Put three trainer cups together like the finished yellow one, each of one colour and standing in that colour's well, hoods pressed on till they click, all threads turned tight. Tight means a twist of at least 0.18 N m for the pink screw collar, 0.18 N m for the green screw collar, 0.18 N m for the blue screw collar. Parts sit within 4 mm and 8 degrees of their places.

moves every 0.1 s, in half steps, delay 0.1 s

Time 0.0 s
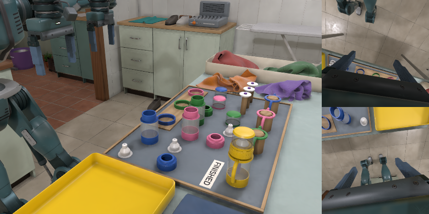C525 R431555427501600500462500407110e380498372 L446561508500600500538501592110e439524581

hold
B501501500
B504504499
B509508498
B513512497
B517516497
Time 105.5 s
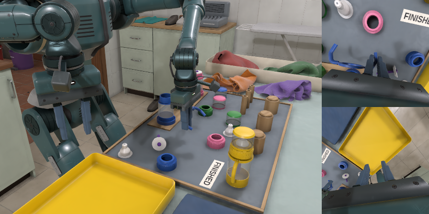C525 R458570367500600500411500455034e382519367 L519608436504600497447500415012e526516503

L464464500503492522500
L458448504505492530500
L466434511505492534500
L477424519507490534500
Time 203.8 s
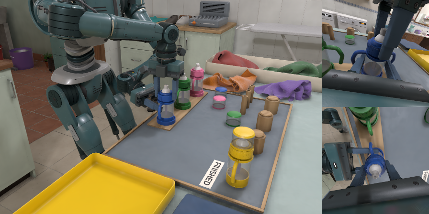C525 R504595467500600500590500456054e441525429 L505603465574517435434499425054e504580564

hold
hold
hold
R500498500
R500496500500492500500 L498500502
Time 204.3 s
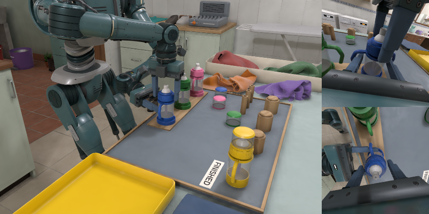C525 R504595467500600500589500455068e441525429 L505603465575516436435500424067e503581563

R500496500500454500500e502490502 L487496511
R500498500500414500500 L475494523e506506506
R500498500502392500500 L467492531
R500500500502390500500 L464490534
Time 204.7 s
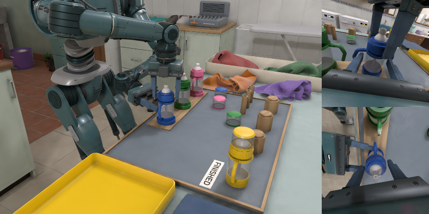C525 R504594467500600500600500498068e441524429 L501602469575517436435500424067e504582564

R500502498500390500500 L470494541
R500500500500390500500 L482494549
R500500500500390500500 L509496562
R500500500500388500500 L535498576
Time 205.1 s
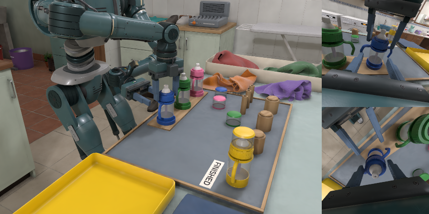C525 R504594467500600500569500572068e441525429 L496601479575517436435500424067e506584571

R500500500502388500500e500496500 L547498580500500500500e526494541
R500500500502390500500 L547498580e549482576
R500500498500390498500 L545500576e542478582
R500500500500390498500 L541500568
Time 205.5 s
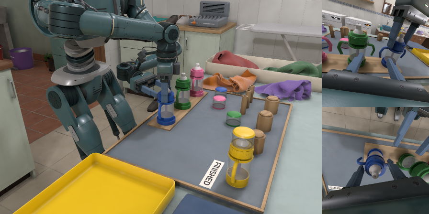C525 R504594467500600500503500600068e441524429 L504601494575517436435500424067e514582583

R500500500502390500500 L528500545
R500500500502388500500 L517500527
R500500500500390500500 L507500512
R500500500500388500500
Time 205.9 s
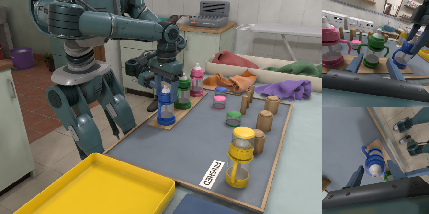C525 R504594467500600500421500561068e441525429 L511601505575517436435500424067e519578596

R500500500500388500500
R500500500500390500500e500498500
R500500500502390500500
R500500502502388500500
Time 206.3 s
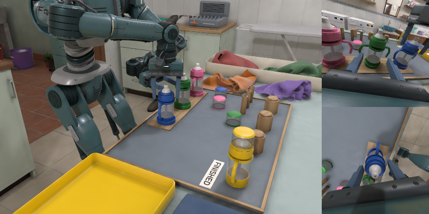C525 R504594467500600500402500483068e441525429 L511601505575517436435500424067e519578596

R500502500500388500500e500498500
R500500500500390500500
R500500500500388500500
R500500500500388500500
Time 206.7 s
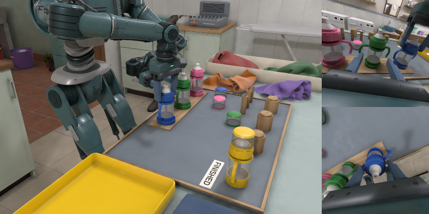C525 R504594467500600500447500415068e441525429 L511601505575517436435500424067e519578596

R500500500502390500500
R500498500502398500500e500494500 Le500502500
R500486500500436500500
R500468500500478500500
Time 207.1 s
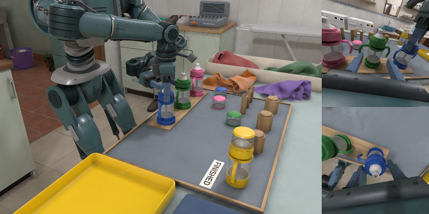C525 R504594467500600500521500402068e441524429 L511601505575517436435500424067e519578596

R500444500500496500500
R504430504500498500500
R519440531500492500500
R535462560500484500504
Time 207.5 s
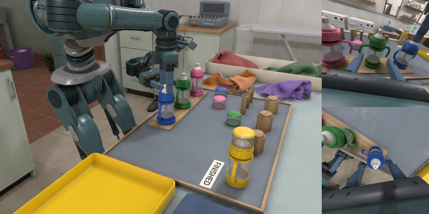C525 R505581468500600500527500404068e442519430 L511601505575517436435500424067e519578596

R545482574500478500500
R549492580500478500500
R546498582500478500500
R545500578500478500500e562492557
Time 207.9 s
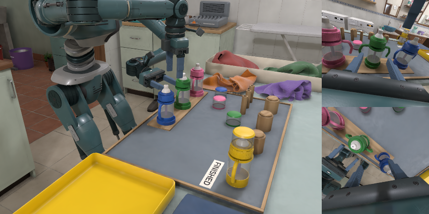C525 R515578485500600500542500409072e457518440 L511601505575517436435500424067e519578596

R535506562500482500500e548496548
R526512543500488498500
R513512523500494498500
R504508506
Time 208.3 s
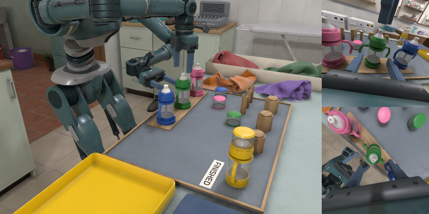C525 R521579497500600500552500415072e464518448 L511601505575517436435500424067e519578596

R500504500
hold
R500500500
hold
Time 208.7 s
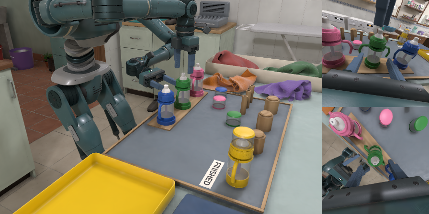C525 R522580497500600500552500415072e464519448 L511601505575517436435500424067e519578596

R500504500 L502500498
R500524500 L513504489
R498546502 L525508477
R500556502500498500500 L533510471
R500554502 L535508470
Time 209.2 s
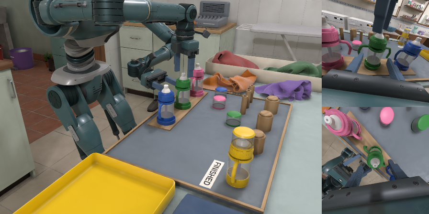C525 R521587497500600500553500415072e465523449 L514602502575517436435500424067e520577594

R500536500 L533506471
R500518500 L527506475
L517504485
L510502492
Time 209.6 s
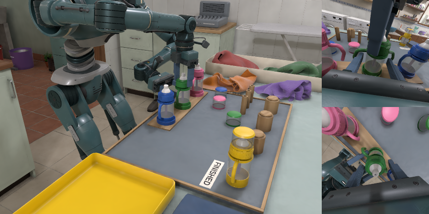C525 R521593497500600500553500415072e465526449 L521603496575517436435500424067e521576592

hold
hold
R500500498500500500475 L500500500500500500478
hold
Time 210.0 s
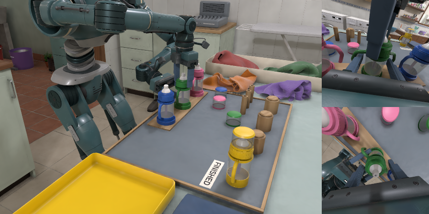C525 R521593497500600500553500415072e465526449 L522603496575517436435500424067e521576592

R500500500
hold
hold
hold
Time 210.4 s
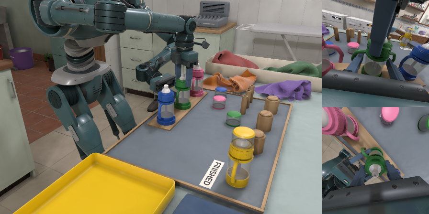C525 R521593497500600500553500415054e465526449 L522603496575517436435500424057e521576592

hold
hold
R500500500500502500500
R500502500500512500500
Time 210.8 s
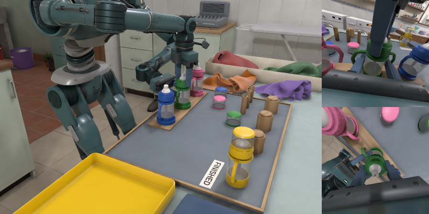C525 R521593497500600500553500415054e465526449 L522603496575517436435500424054e521576592

R500504500500526500500
R500504500500558500500
R500504500500588500500
R500504500500600500500
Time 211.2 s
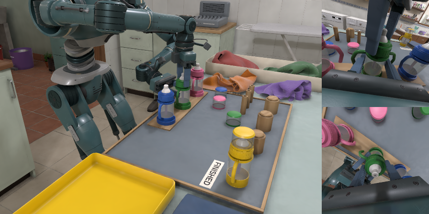C525 R521594497500600500524500403054e465526449 L522603496575517436435500424054e521576592

R500504500500604500500
R500504500500604500500
R500504500500606500500e502494502
R500504500500606500500
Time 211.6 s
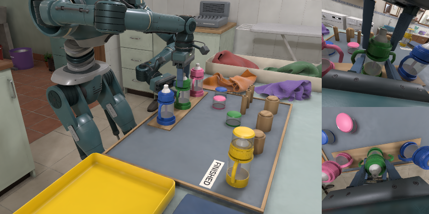C525 R521594497500600500449500414054e465526449 L522603496575517436435500424054e521576592

R500504500498604502500
R500504500500604502500
R498504500500604500500
R498504500500604500500
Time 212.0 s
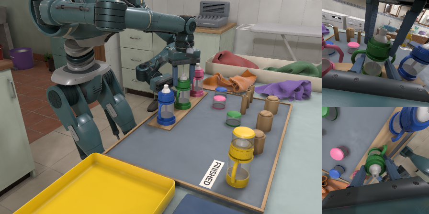C525 R522594497501600500401501484054e465525449 L522603496575517436435500424054e521576592

R498504500500604502500
R500504500500606502500e506492506
R498504500500606502500
R498504500500604502500
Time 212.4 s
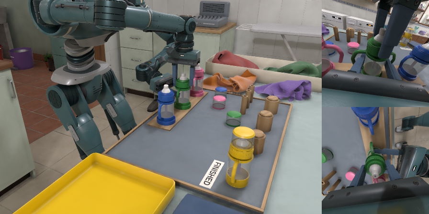C525 R522594497501600500419500559054e466523449 L522603496575517436435500424054e521575592

R498504500500602502500
R498504500500604502500
R498504500500606502500
R498504500500604502500 L500500500500500500500
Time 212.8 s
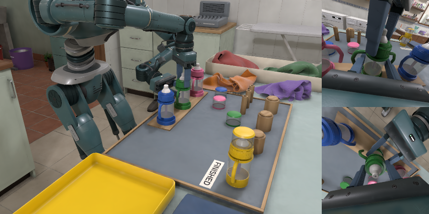C525 R522594497501600500484500599054e466523449 L522603496575517436435500424054e521575592

R498504500500604502500
R498504500500604502500e502490504
R498504500500604502500
R500504500500604502500
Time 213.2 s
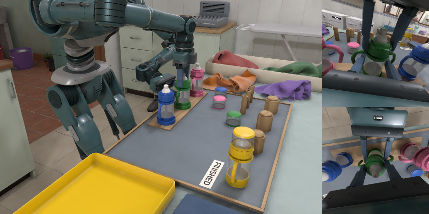C525 R521594497500600500558500582054e466521450 L522603496575517436435500424054e521576592

R500504500500604502500
R500504500500606500500
R500504500500606500500
R498504502500606500500
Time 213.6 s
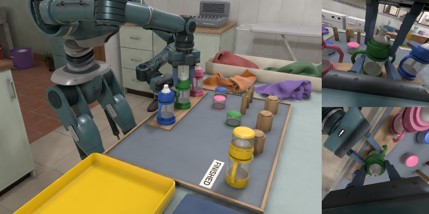C525 R521594497500600500598500518055e466521450 L522603496574517435434500425054e521576593

R500502502500600502500
R500502502500564502500
R500502500500526500500
hold
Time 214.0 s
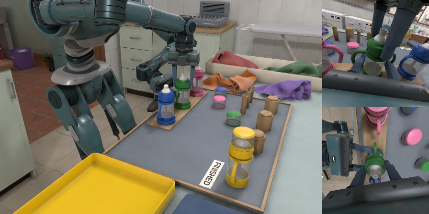C525 R521594498500600500596500473054e466520450 L522604496574517435434500425054e521575593

hold
R500502498500502502514 L500500500500496500513
hold
hold
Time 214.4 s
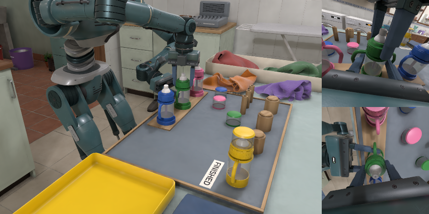C525 R521595497500600501596500472063e466520450 L522603496575517436435500424067e521576592

hold
hold
R500496500
R500496500500492500500 L498500502
R500496500500454500500 L485496513e502496504
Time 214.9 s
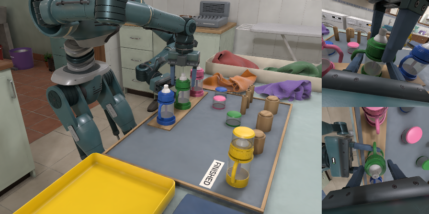C525 R521594497500600500596500472068e466520450 L522603496575517436435500424067e521576592

R500498500500412500500 L471494527
R500500500500394498500 L460492534
R500502500500390500500 L458492540
R500502500500390500500 L476492553500498500500
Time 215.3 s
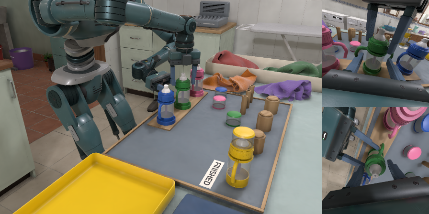C525 R521594497500600500593500536068e466521450 L515602502575517436435500424067e520577595

R500500500502390500500 L503494566500494500500
R500500500502390500500 L528496581500490500500e513482565
R500500500500388500500e500500500 L546498592500486500500e515472577
R500500500500390500500 L554500590500484500500e511468579
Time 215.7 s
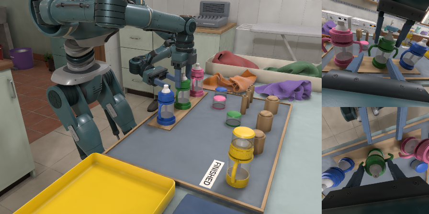C525 R521594497500600500546500589068e466523449 L516601515578517439438500421067e521575604

R500500502500390500500 L548500582500486500500e505468574
R500500500502390500500 L535500560500490498500e502476554
R500500500502388500500 L520500537
R500500498502388500500 L509500516
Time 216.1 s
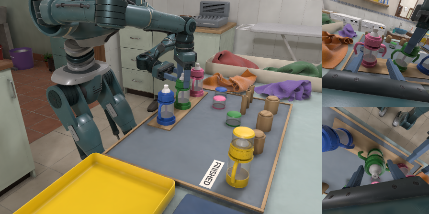C525 R521594497500600500456500590068e466524449 L526601533583517447446500416067e522568621

R500500500500390498500 L504500504500498500500
R500500500500390498500
R500500500500390500500
R500500500502388500500
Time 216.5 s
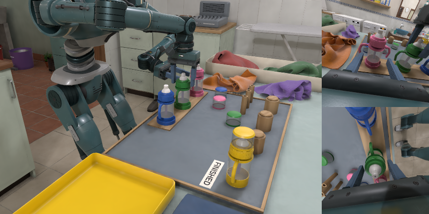C525 R521594497500600500404500527068e465525449 L527601534584517448447500415067e522568622

R500500500502388500500
R500500500500390500500
R500500500500390500500e504496504
R500500500500388500500
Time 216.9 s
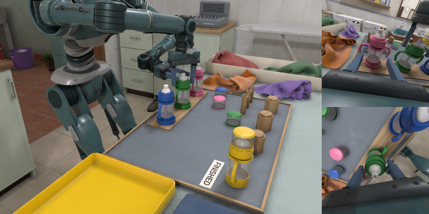C525 R521594497500600500415500447068e465525449 L527601534584517448447500415067e522568622

R500500500500390500500
R500502500500390500500
R500498500500398500500
R500482500500434500500
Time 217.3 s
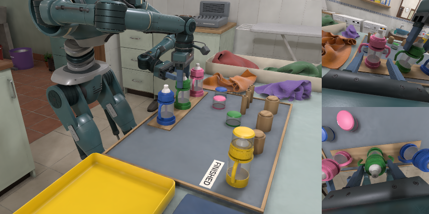C525 R521594497500600500482500402068e465526449 L527601534584517448447500415067e522568622

R500464500
R502438502500494500500
R506424510500494500504
R520442535500482500500
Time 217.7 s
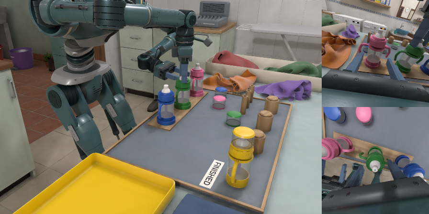C525 R522586497500600500502500400068e465522449 L527601534584517448447500415067e522568622

R537470562500470500500
R545490576500466500500 L500500500
R545496578500466500500
R545498578500464500500
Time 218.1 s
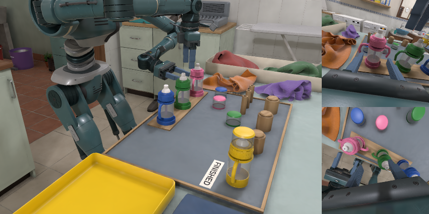C525 R529578511500600500525500403072e474519463 L527601534584517448447500415067e522568622

R543500574500466500500
R535506564502470500500
R526512543502478498500
R515512523500488498500
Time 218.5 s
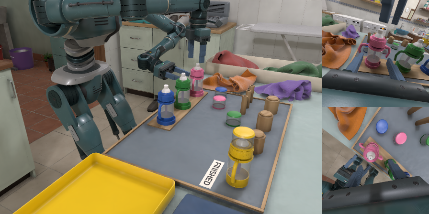C525 R537578526499600500547501412072e480522479 L527601534584517448447500415067e522568622

R506508506
hold
hold
hold
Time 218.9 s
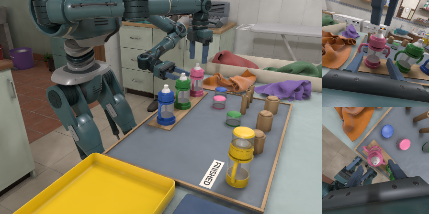C525 R539580528500600500550500413072e481522480 L527601534584517448447500415067e522568622

R500524500 L516504493
R500550500 L533508481
R500560500 L541508476
R500554500 L539508474
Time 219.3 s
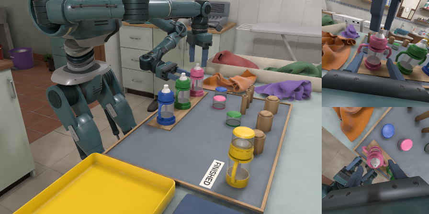C525 R539587528500600500550500413072e481527480 L531602532584517448447501415067e523567620

R498536502 L535508478
R498518502 L529506481
R500506500 L521504487
L512502493
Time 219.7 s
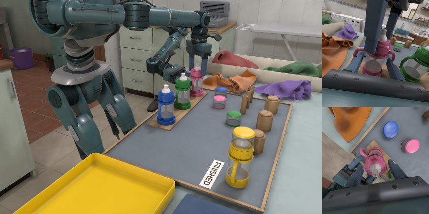C525 R539594528500600500550500413072e481529480 L539603527584517448447500415067e524566618

hold
hold
R500498500500500500475 L500500500498500500477
hold
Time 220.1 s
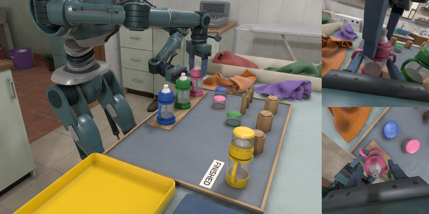C525 R539594528500600500550500413071e481529480 L540603526584517448447500415067e524566618

R500500500
hold
hold
hold
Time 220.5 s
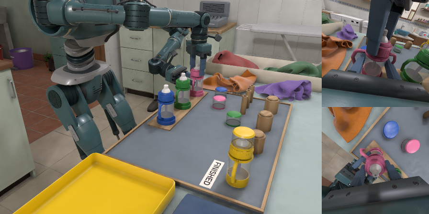C525 R539593528500600500550500413054e481529480 L540603526584516448447500415054e524566618

R500500500500502500500
R500502500500512500504
R500504500500528500500
R500504500500558500500
R500504500500588500500
